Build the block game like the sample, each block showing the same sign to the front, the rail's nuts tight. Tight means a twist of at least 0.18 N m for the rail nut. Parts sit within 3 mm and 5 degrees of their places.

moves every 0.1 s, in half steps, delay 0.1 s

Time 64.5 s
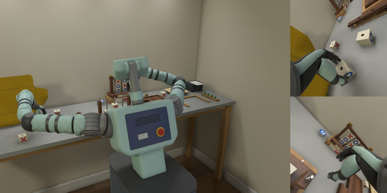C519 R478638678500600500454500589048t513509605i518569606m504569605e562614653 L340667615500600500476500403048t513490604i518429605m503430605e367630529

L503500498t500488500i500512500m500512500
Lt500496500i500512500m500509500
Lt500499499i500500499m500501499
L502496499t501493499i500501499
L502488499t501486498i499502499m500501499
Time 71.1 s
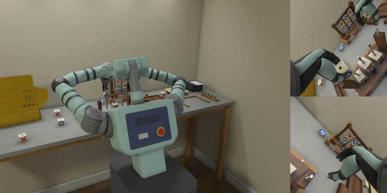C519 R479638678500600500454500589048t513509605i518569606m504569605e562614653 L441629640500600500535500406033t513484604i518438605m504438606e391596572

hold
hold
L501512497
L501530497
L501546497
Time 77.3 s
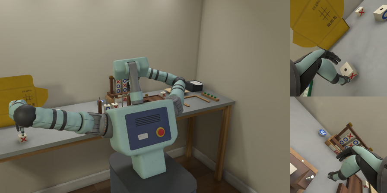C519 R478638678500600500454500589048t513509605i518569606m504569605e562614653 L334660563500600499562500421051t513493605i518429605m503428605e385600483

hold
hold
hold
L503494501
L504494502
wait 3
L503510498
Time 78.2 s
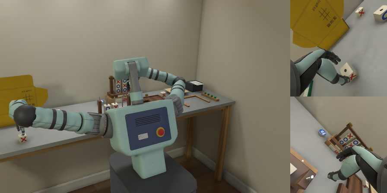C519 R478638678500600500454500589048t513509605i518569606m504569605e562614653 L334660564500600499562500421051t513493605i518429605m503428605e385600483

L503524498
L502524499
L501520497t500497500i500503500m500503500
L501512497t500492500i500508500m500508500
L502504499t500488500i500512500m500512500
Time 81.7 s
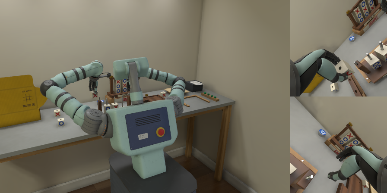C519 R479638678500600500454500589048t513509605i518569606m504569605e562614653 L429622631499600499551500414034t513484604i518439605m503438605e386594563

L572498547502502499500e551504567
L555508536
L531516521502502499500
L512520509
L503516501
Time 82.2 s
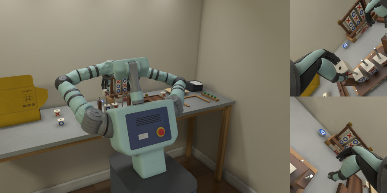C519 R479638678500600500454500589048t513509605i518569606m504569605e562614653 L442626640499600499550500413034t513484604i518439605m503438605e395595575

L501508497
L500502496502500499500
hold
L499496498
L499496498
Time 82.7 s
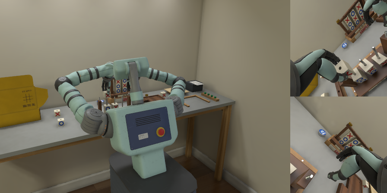C519 R479638678500600500454500589048t513509605i518569606m504569605e562614653 L442627641500600500550500413034t513484604i518439605m503438605e395596575

hold
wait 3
L499498494
hold
L498496497
hold
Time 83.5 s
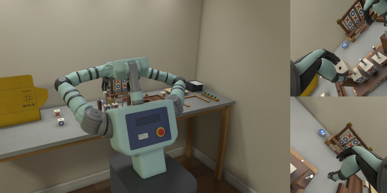C519 R479638678500600500454500589048t513509605i518569606m504569605e562614653 L442627640500600500550500413034t513484604i518439605m503438605e394596575

hold
L501494497500506500500
L501490497500510500500
L499486498500512500500
L500486500500512500500
L500492500500512500500
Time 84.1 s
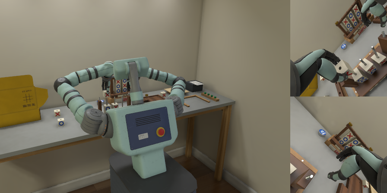C519 R479638678500600500454500589048t513509605i518569606m504569605e562614653 L442626640500600500543500410034t513484604i518439605m503438605e393597575

L499498498500510500500
L499504498502506499500
L501504497502504499500
L501504497
L501504497
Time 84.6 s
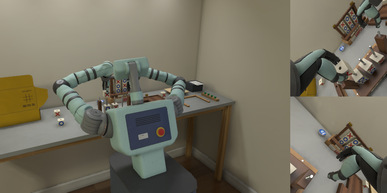C519 R479638678500600500454500589048t513509605i518569606m504569605e562614653 L442626641500600500537500407034t513484604i518439605m503438605e392600574

hold
hold
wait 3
L501500497
L502504496
L502510496
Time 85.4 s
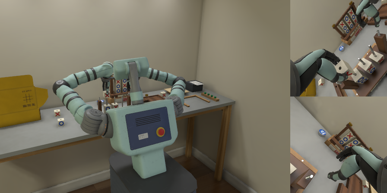C519 R479638678500600500454500589048t513509605i518569606m504569605e562614653 L442628641500600500537500407034t513484604i518439605m503438605e392600575

L500512496
hold
hold
hold
L501512497500502500500
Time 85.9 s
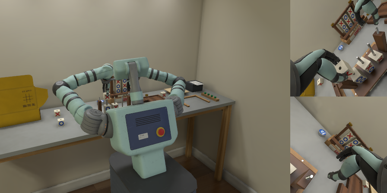C519 R479638678500600500454500589048t513509605i518569606m504569605e562614653 L442630640500600500537500407034t513484604i518439605m503438605e391601575

L499526498
L499534498
L501538497e496536509
L501530497
L501518497500500500500
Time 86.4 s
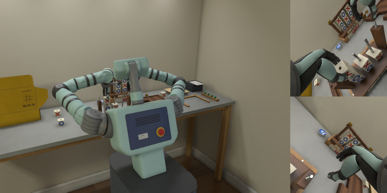C519 R479638678500600500454500589048t513509605i518569606m504569605e562614653 L442639641500600500536500407034t512484604i518439605m503438605e390608576

L501510497
L501504497t500492499i500506499m500503500
L499500498t500497500i500502500m500501500
Lt500501500i500499500m500499500
Lt500501500i500499500
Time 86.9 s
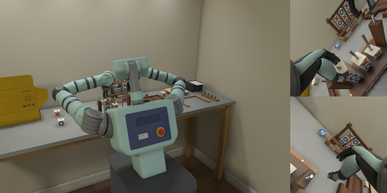C519 R479638678500600500454500589048t513509605i518569606m504569605e562614653 L442642641500600500536500407036t512486605i518438606m503437605e390609576

Lt500502500i500498500m500498500
Lt500502500i500497500m500497500
Lt500505500i500494500m500494500
hold
hold
hold
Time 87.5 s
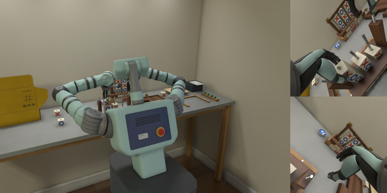C519 R479638678500600500454500589048t513509605i518569606m504569605e562614653 L442641641500600500536500407047t512491605i518431606m503431605e390609576

Lt501500500
hold
L500494496
L500482496
L500468496
L491464494
L479470489500498500500
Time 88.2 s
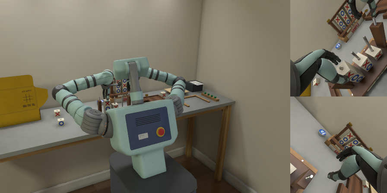C519 R479638678500600500454500589048t513509605i518569606m504569605e562614653 L441637640500600500536500407048t513491605i518431606m503431605e389606575

L455482476500496500500
L431492465500494500500
L414500457500494500500
L403504454500492500500e445528426
L401506453500490500500
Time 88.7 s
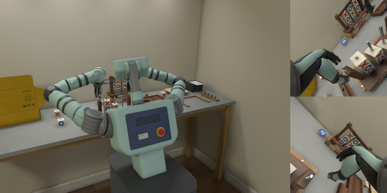C519 R479638678500600500454500589048t513509605i518569606m504569605e562614653 L424635632500600500540500408048t513491605i518431606m503431605e378608559

L403508454498492501500
L409506455498492501500
L416506460498492501500
L436504469
L459502479500496500500
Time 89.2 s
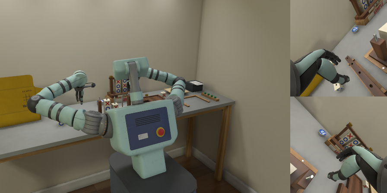C519 R478638678500600500454500589048t513509605i518569606m504569605e562614653 L399638621500600500547500412048t513491605i518431606m503431605e369611537

L479498489
hold
hold
hold
hold
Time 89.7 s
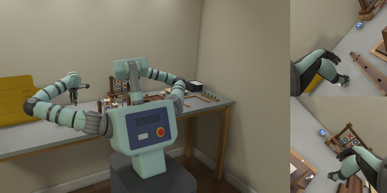C519 R478638678500600500454500589048t513509605i518569606m504569605e562614653 L395638619500600500548500412048t513491605i518431606m503431605e369612535

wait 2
L504498500
hold
L502496499
hold
B501499500
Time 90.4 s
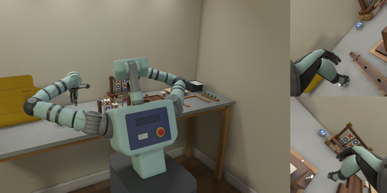C519 R478638678500600500454500589048t513509605i518569606m504569605e562614653 L395638619500600500548500412048t513491605i518431606m503431605e369612535

B505492500
L502498499 B513480500
B522468500
B526462499
B526462499
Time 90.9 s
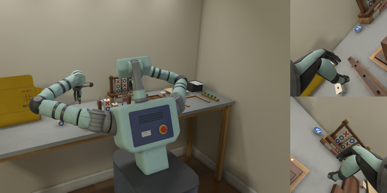C519 R486638692500600500454500589048t513509605i518569606m504569605e569615667 L402638633500600500548500412048t513491605i518431606m503431605e376612550

B521468500
B513480500
hold
hold
hold
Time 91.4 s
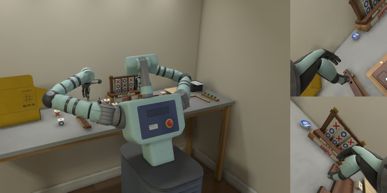C519 R491637701500600500454500589048t513509605i518569606m504569605e574614677 L407638642500600500548500412048t513491605i518431606m503431605e381611558

hold
hold
hold
hold
hold
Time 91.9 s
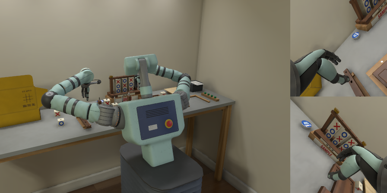C519 R491638702500600500454500589048t513509605i518569606m504569605e574614676 L407638643500600500548500412048t513491605i518431606m503431605e381612559

hold
hold
R510500508500506500500t500498500i500503500m500502500 L489504490t500502500i500497500m500498500
R522504520500514500500 L472512477500502500500
R532506529500522500500i500502500 L452520461500504500500
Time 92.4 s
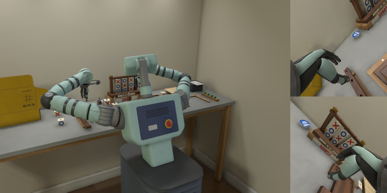C519 R493639704500600500458500591051t513507605i518571606m504571605e575614676 L404640640500600500547500412050t513492605i518429606m503429605e381612555

R539508537500528500500 L438528449500506500500
R544512541500534500500 L428532444500508500500
R546512544502536499500 L423534440500508500500
R545512545502536499500 L420538439500508500500
R542510542500536500500 L424536441500508500500
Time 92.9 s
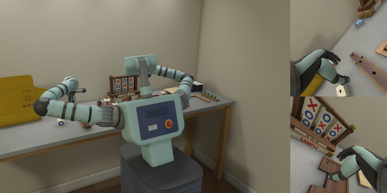C519 R504642716500600500489500599052t513507605i518572606m503571605e579614675 L384650625500600500541500409052t513493605i518428606m503429605e384609529

R541510540500538500500 L433534449500508500500
R541510540502538499500 L447532460500506500500
R541510540502536499500 L468528475
R540510539502536499500 L487522487
R540510539502538499500 L497514495
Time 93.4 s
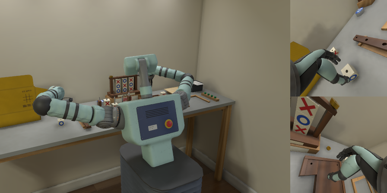C519 R516646728500600500525500597052t513507605i518572606m503571605e579614675 L371659616501600500537500407052t513493605i518428606m503429605e388604521

R540510539500538500500 L502508499
R539510537500536500500
R539510537502536499500 L503498498
R540510539502536499500
R541510540503536501500 L502496499500502500500
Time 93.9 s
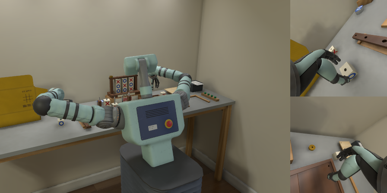C519 R526650739500600500557500582052t513507605i518572606m503571605e574615676 L371660616500600500537500407052t513493605i518428606m503429605e388604521

R541512540502536499500
R544512541500536500500
R545512543500536500500
R543514544502536499500
R540516539502532499500
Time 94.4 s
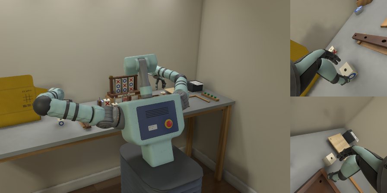C519 R538654752500600499582500557052t513507605i518572606m503571605e565617679 L371660616500600500536500407052t513493605i518428606m503429605e388604521

R534518533502526499500
R523518519502516499500
R510516505502508499500
R504512500
R502508496
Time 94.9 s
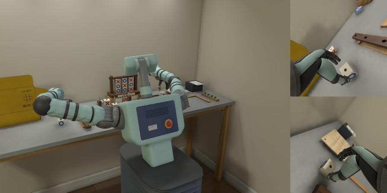C519 R543659757500600500590500544052t513507605i518572606m503571605e557620679 L371660616500600500536500407052t513493605i518428606m503429605e388604521

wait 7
R501496494
hold
R501498494
hold
hold
R502512496501502502500 L501510497
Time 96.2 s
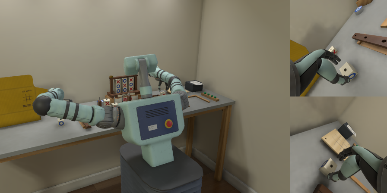C519 R543660757501600500590499544052t513507605i518572606m503571605e557621679 L371660616500600500536500407052t513493605i518428606m503429605e388604521

R503524498501504502500 L501524497
R502526499500504500500 L502526499
R501520497t500503500i500498500m500497500 L502520499t500497500i500502500m500503500
R501512494t500508500i500492500m500492500 L502510499t500492500i500508500m500509500
R503504493t500512500i500489500m500488500 L503504498t500488500i500511500m500512500
